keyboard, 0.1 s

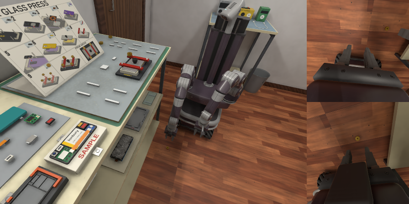R 196 1073 727, 0 100 -1, -94 0 35, 42. L 406 973 703, 0 100 1, -90 -1 43, 40. Base. Camera 1253, 4 68 73, 100 -6 0

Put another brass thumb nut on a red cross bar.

R> d1 f18 w2
